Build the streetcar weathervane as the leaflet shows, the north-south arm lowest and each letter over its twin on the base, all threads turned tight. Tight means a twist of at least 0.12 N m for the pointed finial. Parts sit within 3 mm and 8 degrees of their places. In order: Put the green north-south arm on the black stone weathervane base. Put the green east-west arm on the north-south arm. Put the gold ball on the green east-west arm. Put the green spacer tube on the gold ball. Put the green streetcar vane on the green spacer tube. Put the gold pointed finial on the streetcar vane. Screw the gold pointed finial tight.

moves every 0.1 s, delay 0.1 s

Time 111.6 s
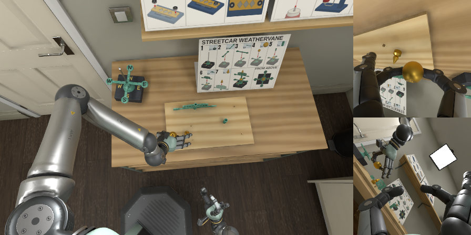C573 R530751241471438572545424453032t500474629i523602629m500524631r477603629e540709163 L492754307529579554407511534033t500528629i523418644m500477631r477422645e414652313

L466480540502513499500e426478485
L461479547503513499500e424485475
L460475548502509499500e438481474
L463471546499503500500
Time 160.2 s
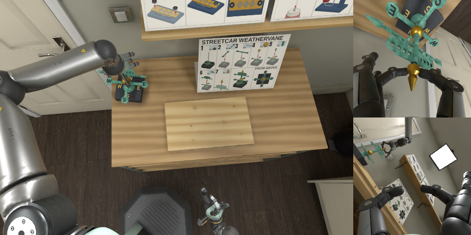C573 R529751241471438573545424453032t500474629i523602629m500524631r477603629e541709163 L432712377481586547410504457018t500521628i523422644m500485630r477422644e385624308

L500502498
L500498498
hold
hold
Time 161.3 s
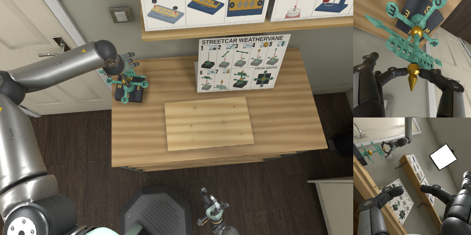C573 R529751241471438572545424453032t500474629i523602629m500524631r477603629e541709163 L432712377481586547410504457020t500522629i523423645m500484630r477422644e385624308

L500499499495491498500t500501500m500499500
L500498499493486497500t500503500i500498500m500497500r500498499
L500498499493482496500t500507501i500491496m500492500r500491496
L501498499493481496500t500509501i500484491m500490499r500487493
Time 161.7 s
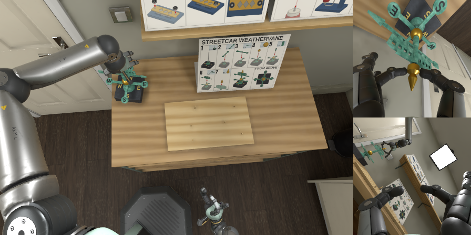C573 R529751241471438573545424453032t500474629i523602629m500524631r477603629e541709163 L431712377478590539416503446023t500523629i523421644m500482631r477422644e389623310

L500498499494480496500t500505500i500484490m500493500r500483490e524494508
L500498499495480496500t500501499i500487491m500497500r500485490
L499497499495480496500t500498500i500490492r500489492
L499498498495480495500t500498500r500493494e519497505
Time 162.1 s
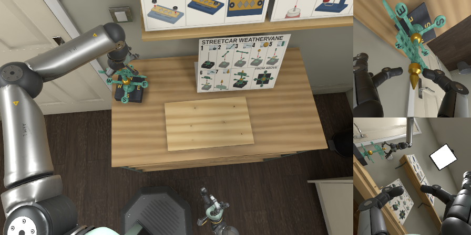C573 R529751241471438572545424453032t500474629i523602629m500524631r477603629e541709162 L431712377475594524436502423038t500530629i523405635m500474630r477405635e398621313

L500499498496480495500i500495496e516493503
L500498499497480495500e516493503
L500498499498480495500
L499499499498480495500
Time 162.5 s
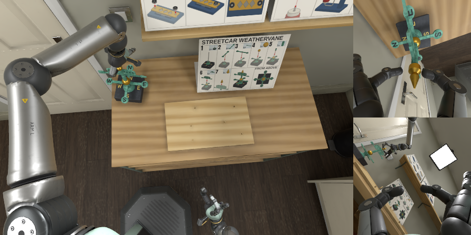C573 R529751241471438573545424453032t500474629i523602629m500524631r477603629e541709162 L431712376477597511463501407036t500528629i523398629m500474630r477398630e404619314

L499499498498480495500e510501502
L499499498498480495500
L500498498499480495500e506499501
L500499498500480495500
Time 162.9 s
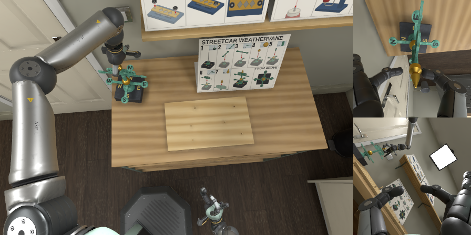C573 R529751241471438572545424453032t500474629i523602629m500524631r477603629e541709162 L431712376483598502493500400036t500528629i523397629m500474630r477398629e407620315

L500498499500480494500
L499499498500480494500
L499499498501480495500
L499499498501479495500
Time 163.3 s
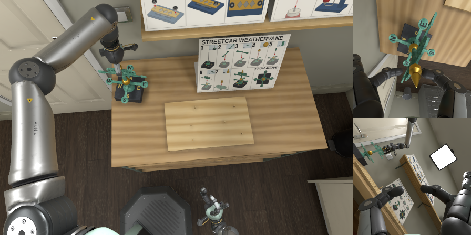C573 R529751241471438572545424453032t500474629i523602629m500524631r477603629e541709163 L431712376491600498523500403036t500528629i523397629m500474630r477398629e405620314

L500499498501480495500
L500499498501482496500
L500499498502485497500
L500499498501491498500
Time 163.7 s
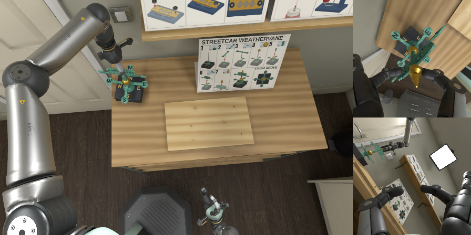C573 R529751241471438572545424453032t500474629i523602629m500524631r477603629e541709163 L431712376499600498551499414036t500528629i523397629m500474630r477398629e400622313

hold
hold
L500500496
L500500495
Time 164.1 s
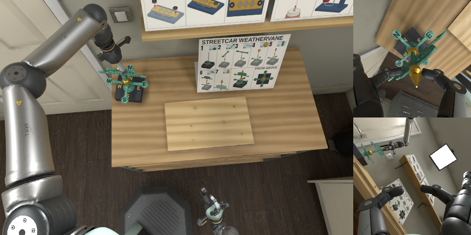C573 R529751241471438572545424453032t500474629i523602629m500524631r477603629e541709163 L431712376500600499558499418036t500528629i523397629m500474630r477398629e398623313

hold
L500499497
hold
hold
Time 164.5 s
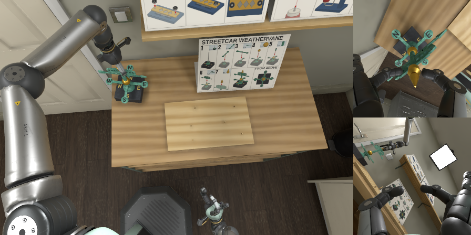C573 R529751241471438572545424453032t500474629i523602629m500524631r477603629e541709163 L431713375500600499557499418036t500528629i523397629m500474630r477398629e397623313

Lt500499500m500501500
L500498498500501500500t500495500m500505500
hold
Lm500505500
L500499498t500497500m500505500
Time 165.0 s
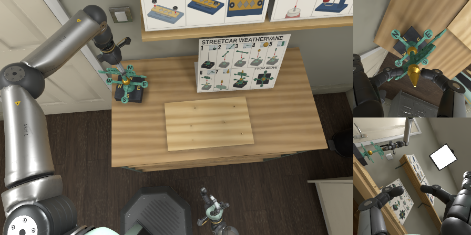C573 R529751241471438572545424453032t500474629i523602629m500524631r477603629e541709163 L431713375500600498557498418030t500525629i523397629m500477630r477398629e397623313

L500499498501501500500t500502500m500505501
L500499498501503500500
L500499499500507500500m500505500e504495501
L501499499500524500500m500505500
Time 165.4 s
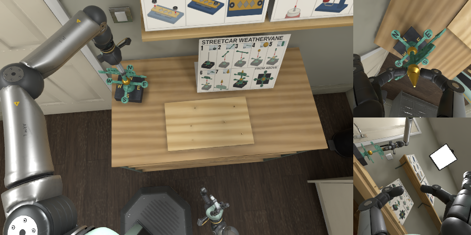C573 R529751241471438572545424453032t500474629i523602629m500524631r477603629e541709163 L431713375500600499556499417025t500524629i523397629m500482631r477398629e397623312

L502498498501542500500m500506500
L502498497501551500500t500497499m500501499
L501499497501552500500t500494498i500502502m500505496r500502502
L502499497501552500500t500492497i500506505m500510494r500506505
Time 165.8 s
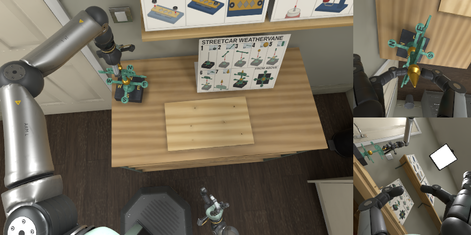C573 R529751241471438573545424453032t500474629i523602629m500524631r477603629e541709162 L431713375500600499505499400023t500526629i523397629m500485632r477398629e398621313

L502499496501552500500t500491496m500514492e506492501
L502498496501552500500t500493497i500506505r500506505
L502498495502552500500t500492498i500506505m500514493r500506505
L502498494501552500500i500506505r500507505
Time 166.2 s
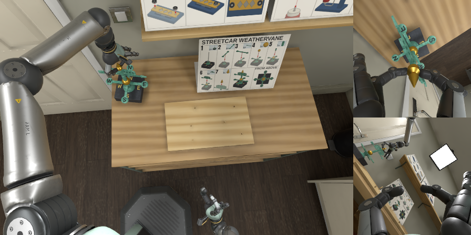C573 R529751241471438573545424453032t500474629i523602629m500524631r477603629e541709162 L432713376499600499433499426019t500522628i523403634m500485630r477403634e399618313

L501498494501553500500t500493497i500507505r500507505
L501498494501552500500r500507504
L500498494501552500500r500507504e499502500
L500498494501552500500i500503502r500506504e498504500
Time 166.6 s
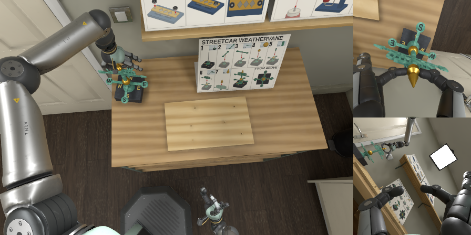C573 R529751241471438573545424453032t500474629i523602629m500524631r477603629e541709162 L432713376499600500400499495019t500521628i523410639m500485631r477411639e398616312

L499498494501551500500i500504502m500514492r500506503e498504500
L499499494501552500500e500501500
L498499495501551500500r500502501e500501500
L497498495501552500500i500504502r500503501e500501500
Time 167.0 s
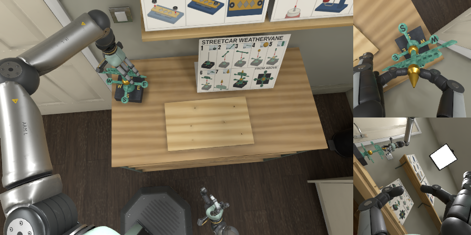C573 R529751241471438572545424453032t500474629i523602629m500524631r477603629e541709162 L433713375500600501426500567019t500522628i523414642m500486631r477418644e397617312

L497498496501552500500e500500500
L497499496502552500500i500504502e499502500
L497499497502552500500
L496498498501551500500i500503501r500501501
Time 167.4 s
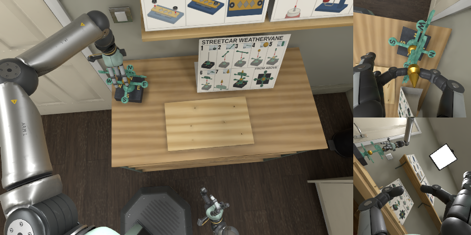C573 R530751241471438572545424453032t500474629i523602629m500524631r477603629e541709162 L432713374501600501496499600019t500522628i523418643m500486631r477421645e396617312

L496498498501552500500e502502501
L497498499502552500500i500503501e501504501
L497499500502552500500
L498498500501552500500e506501502
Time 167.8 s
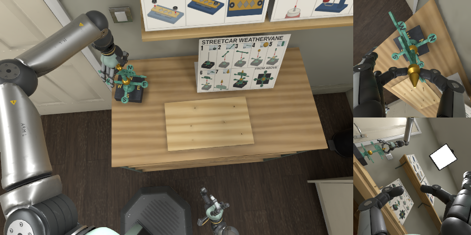C573 R530751241471438572545424453032t500474629i523602629m500524631r477603629e541709163 L432713374501600500567499574019t500522628i523421645m500486631r477422645e396617312

L498498500501551500500
L499499501501551499500
L499498501501552499500e506500502
L500498500502552500500
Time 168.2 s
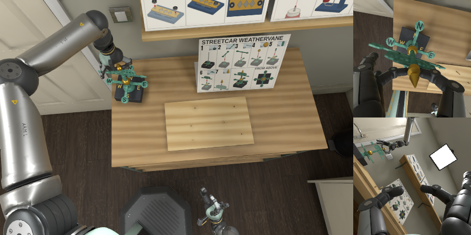C573 R529751241471438572545424453032t500474629i523602629m500524631r477603629e541709163 L431713374501600499599500515019t500522628i523422645m500486630r477422646e397617312

L501499500502548500500
L501498500501531500500
L501498499
hold
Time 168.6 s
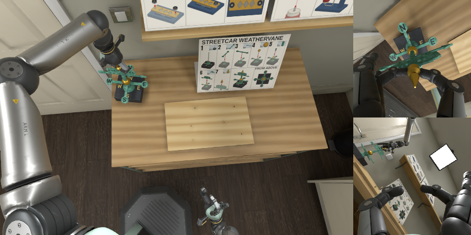C573 R529751241471438572545424453032t500474629i523602629m500524631r477603629e540709163 L431713375500600499583500444019t500522628i523422645m500486630r477422646e398616312

hold
Lt500496499m500507497
Lt500499500m500501500
Lt500501500m500499500
hold
L501499499499498500500t500501499m500500499
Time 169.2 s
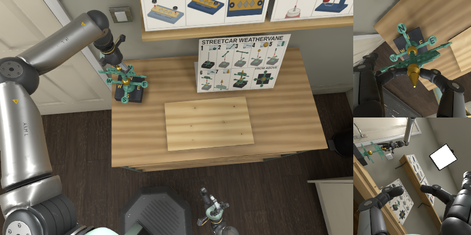C573 R529751241471438572545424453032t500474629i523602629m500524631r477603629e540709163 L431713375500600500582500443021t500523629i523422645m500484631r477422646e398616312

L501499498499493500500t500502499m500500499
L500499498500475500500t500505499i500498499m500496499r500498499
L500499497500457500500t500506500i500488494m500492499r500487493
L499498497499450500500t500503501i500486492m500492500r500483490
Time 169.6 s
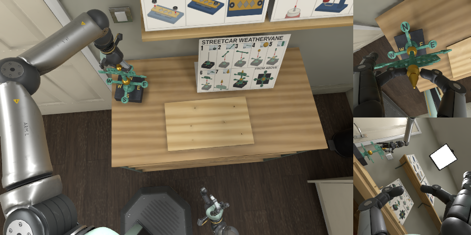C573 R529751241471438572545424453032t500474629i523602629m500524631r477603629e540709163 L431713375500600499594499466026t500526628i523421645m500482630r477421645e398617312

L499498497499448500500t500500501i500486492m500495500r500483489
L500498497499447500500t500497501i500487491m500499501r500487490
L500499497499447500500i500489492r500491492
L501499498499448500500i500492493r500494495
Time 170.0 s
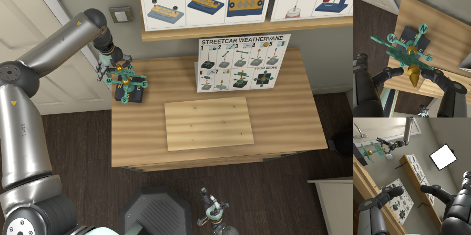C573 R529751241471438572545424453032t500474629i523602629m500524631r477603629e540709163 L431713374501600500591499542033t500527629i523404635m500476631r477403634e396620312

L501499498499448500500i500495496r500496497e500503500
L501498498499448500500
L501497498499449500500
L501498497499448501500
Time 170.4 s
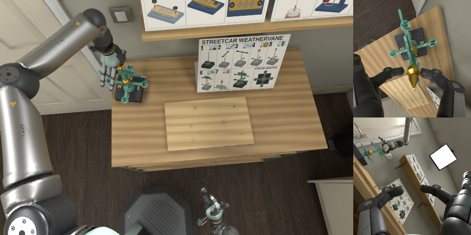C573 R529751241471438572545424453032t500474629i523602629m500524631r477603629e541709162 L432713374501600501534499594031t500525629i523397629m500476631r477397629e395622312

L501499498499448501500e505499502
L501499498499447500500
L502499499499448500500e503497501
L500500499499449500500
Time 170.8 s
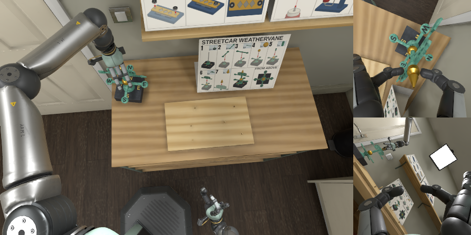C573 R529751241471438572544424453032t500474629i523602629m500524631r477603629e540708163 L432713374500600501467499594031t500525629i523397629m500476631r477397629e395622312

L501497499499449500500
L501498498499447500500e506499502
L501499499499447500500
L500498500500449500500e505500501
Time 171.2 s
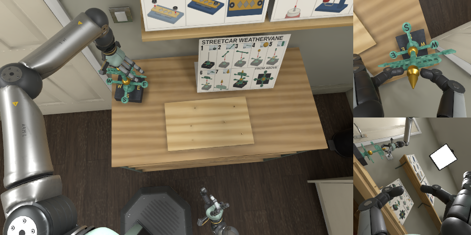C573 R529751241471438572544424453032t500474629i523602629m500524631r477603629e541709163 L432713374499600500406499534031t500525629i523397629m500476631r477397629e396622312

L500499499499449500500e507499502
L501498499499448500500
L500499499499447500500e505502502
L498500499499448500500e504499501
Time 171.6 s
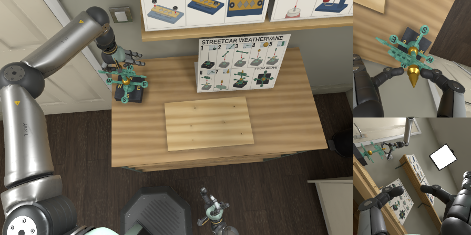C573 R529751241471438572545424453032t500474629i523602629m500524631r477603629e540708163 L432713375499600500410499457031t500525629i523398629m500476631r477398629e398622313

L499498499499449500500
L499498499499448500500e504499501
L499499498499448500500
L499498499500448500500
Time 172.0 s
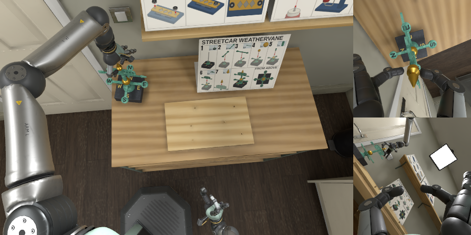C573 R529751241471438572545424453032t500474629i523602629m500524631r477603629e541709162 L432713375499600499457499410031t500525629i523398629m500476631r477398629e398622313

L498499498500448500500e500504500
L498498498499448500500
L499498498499451500500
L500499498500470500500
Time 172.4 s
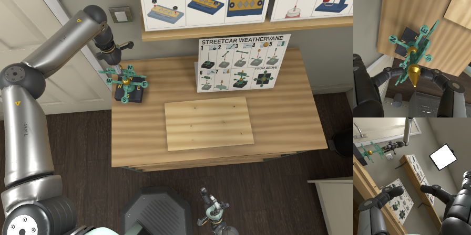C573 R529751241471438572544424453032t500474629i523602629m500524631r477603629e540708163 L431713375500600499533499406031t500525629i523398629m500476631r477398629e398623313

L501499498500490500500
hold
hold
Lt500499500m500502500
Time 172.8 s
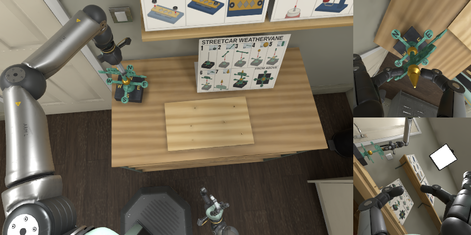C573 R529751241471438572545424453032t500474629i523602629m500524631r477603629e540708163 L431713375500600499557499418031t500525629i523398629m500476631r477398629e397625313

L500498498501501500500t500496500m500505500
Lm500505500
L500498498500500500500t500496500m500505500
Lt500501500m500505500
L499499499500501500500t500502499m500505499
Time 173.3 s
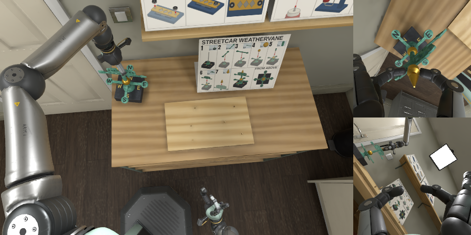C573 R529751241471438572545424453032t500474629i523602629m500524631r477603629e540708163 L431713375500600499557499418024t500523630i523398629m500481631r477398629e397624313

L499499499500503500500m500505500
L500499498500508500500m500505500
L501499498501525500500t500496499m500503499
L502499498501542500500t500492498i500503502m500507496r500503502e505493501
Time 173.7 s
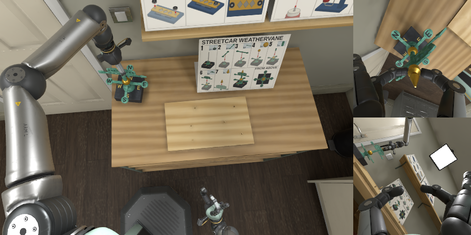C573 R529751241471438573545424453032t500474629i523602629m500524631r477603629e540708163 L431713375500600499552499415022t500525629i523398629m500485631r477398629e397624313

L502499497501550500500t500489496i500506505m500511493r500506505e507488501
L503498497501552500500i500507505m500512493r500507505
L502499497501552500500t500491496i500506505m500514492r500506505
L502499497501552500500i500506505r500506505
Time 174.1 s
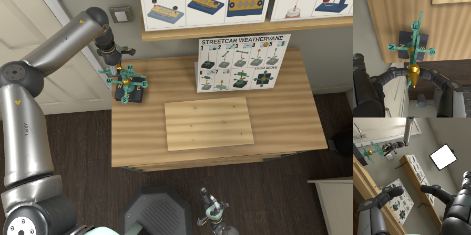C573 R529751241471438572545424453032t500474629i523602629m500524631r477603629e541709162 L431713375499600499485499401019t500522629i523402633m500485631r477402633e398621313

L502498496501553500500i500507504r500507504
L502498495501553500500i500507505r500507505
L502498495501552500500e505494501
L501498495501552500500t500492497i500507504r500507504e503492500
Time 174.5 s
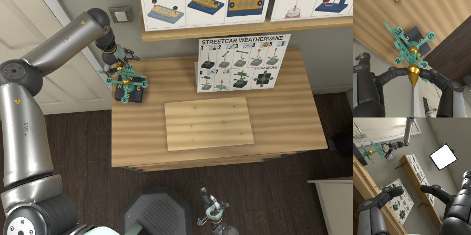C573 R529751241471438573545424453032t500474629i523602629m500524631r477603629e541709162 L432713376499600500420499441019t500521628i523410639m500485631r477410639e398619313

L501499494501552500500i500505503r500505503
L500499494501551500500
L500498495501552500500i500504502r500504502e499502500
L499499495501552500500e498505500
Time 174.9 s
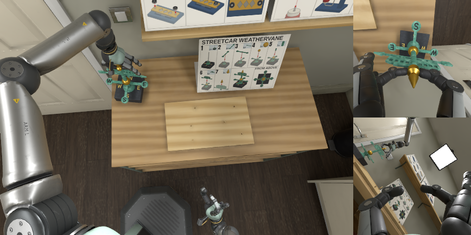C573 R529751241471438572545424453032t500474629i523602629m500524631r477603629e541709162 L432713375500600501401500515019t500522629i523416642m500485631r477416642e398616312

L499499495501552500500e499503500
L498499495501552500500
L498499496502552500500i500502501r500502501e499502500
L498499496502552500500
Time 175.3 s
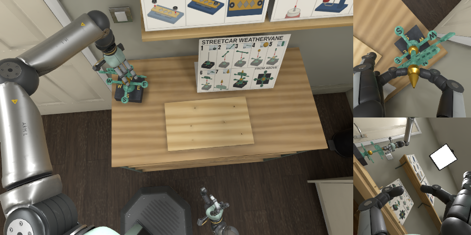C573 R529751241471438573545424453032t500474629i523602629m500524631r477603629e541709162 L432713375500600501441500580019t500522629i523419644m500485630r477419644e397617312

L497499497501551500500
L497499497501551500500e503500501
L497499498502551500500
L497499498502552500500e501504501
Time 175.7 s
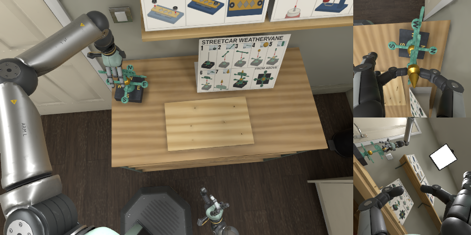C573 R529751241471438572545424453032t500474629i523602629m500524631r477603629e541709162 L432713374501600500505500600019t500522629i523420645m500485630r477420645e396617312

L498499499501552500500
L498499499501552500500
L498499499502552500500e503500501
L499499500502552500500
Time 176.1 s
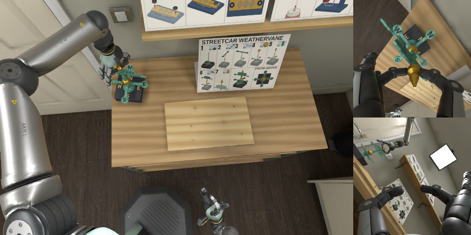C573 R529751241471438572545424453032t500474629i523602629m500524631r477603629e541709163 L431713374501600499580500560019t500522629i523420645m500485630r477420645e397617312

L499499500501552499500e506501502
L500499500501552499500
L500499500501551500500
L501499499501549500500
